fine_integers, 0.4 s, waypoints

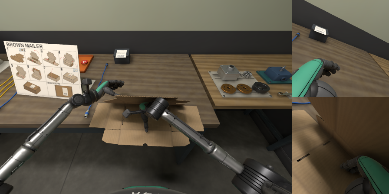R 426 9 22, -8 6 -100, 97 23 -7, 96, tips 15 -12 123, 21 102 126, 4 107 125, -13 107 122, -28 104 102. L 552 121 101, 16 -88 -44, -99 -17 -2, 96, tips 20 14 123, 21 -106 124, 4 -106 126, -13 -107 122, -28 -104 102. Base. Head 0 46. Camera 93 -1 553, 68 0 -74, 0 -100 0
42600,931,2202,-18946,-23799,60,9600,1519,-1239,12296,2099,10159,12553,362,10745,12524,-1251,10673,12161,-2813,10439,10221,55249,12129,10130,16840,-14431,10660,9600,2000,1357,12276,2114,-10592,12385,430,-10624,12556,-1251,-10686,12156,-2807,-10443,10219,0,0,0,-14,7987

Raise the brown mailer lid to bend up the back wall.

42263,991,1402,-18670,-23619,491,9600,1534,-1268,12297,2115,10571,12392,669,10092,12720,-1256,10666,12164,-2816,10434,10224,54268,12127,9703,16802,-14500,10703,9600,1395,1760,12082,2106,-10628,12469,387,-10600,12551,-1251,-10687,12155,-2807,-10443,10219,-1,-11,3,-17,7986
